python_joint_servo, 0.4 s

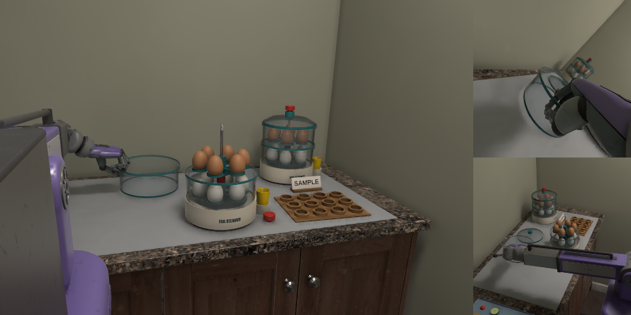R joints -2 84 166 -56 -72 85, 765 -131 64, 11 -30 -95, 32 -89 32, 0, tips 21 47 116, 24 58 120, 5 55 118, -8 31 78, -18 32 70. Torso joints 698. Base. Camera -388 -167 440, 92 -29 -27, -29 -96 3
arm.servo_j([-0.036, 1.468, 0.166, -0.974, -1.257, 1.487])
arm.gripper.move(0.000)
arm.move_thumb(0.021, 0.047, 0.116)
arm.move_index(0.024, 0.058, 0.120)
arm.move_middle(0.005, 0.055, 0.118)
arm.move_ring(-0.008, 0.031, 0.078)
arm.move_little(-0.018, 0.032, 0.070)
torso.move(0.698)
base.move(0.000, 0.000, 0.000)

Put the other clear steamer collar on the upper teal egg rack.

arm.servo_j([-0.037, 1.499, 0.164, -0.971, -1.275, 1.462])
arm.move_thumb(0.025, 0.076, 0.092)
arm.move_index(0.021, 0.041, 0.113)
arm.move_middle(0.005, 0.042, 0.109)
arm.move_little(-0.017, 0.032, 0.071)
